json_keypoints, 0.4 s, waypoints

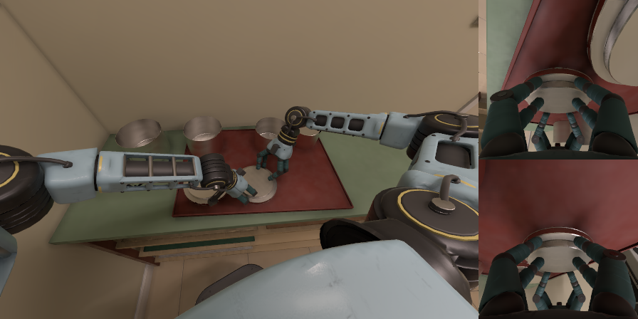R 395 -292 45, -10 44 -89, -98 -22 0, 45, tips 18 -31 131, 19 30 131, -19 31 131, -19 -31 131. L 368 -177 45, 10 -44 -89, 98 22 0, 46, tips 19 31 131, 19 -31 131, -19 -31 131, -19 31 131. Base. Camera 121 -36 564, 56 -28 -78, -45 -89 0
{"right": {"points": [406.9, -345.4, 152.4, 426.3, -285.2, 45.4, 362.9, -299.5, 45.6], "thumb": [18.4, -30.9, 131.2], "index": [18.6, 30.3, 131.1], "middle": [-18.6, 30.8, 131.3], "ring": [-18.6, -30.9, 131.4]}, "left": {"points": [356.1, -124.3, 152.2, 400.1, -170.0, 45.1, 336.0, -184.4, 45.1], "thumb": [18.6, 30.9, 131.0], "index": [18.6, -31.0, 131.2], "middle": [-18.6, -31.0, 131.2], "ring": [-18.6, 30.5, 130.9]}, "base": [0.0, 0.0, 0.000]}

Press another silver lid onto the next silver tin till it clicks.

{"right": {"points": [404.1, -338.9, 151.0, 425.1, -279.2, 44.0, 361.3, -293.0, 43.6], "thumb": [18.4, -30.4, 131.2], "index": [18.6, 30.7, 131.1], "middle": [-18.6, 30.6, 131.3], "ring": [-18.6, -30.4, 131.6]}, "left": {"points": [357.4, -130.4, 150.7, 401.7, -176.1, 43.7, 337.3, -190.6, 43.6], "thumb": [18.6, 30.9, 131.2], "index": [18.6, -31.0, 131.3], "middle": [-18.6, -30.9, 131.3], "ring": [-18.6, 31.5, 131.2]}, "base": [-0.4, 0.0, 0.000]}
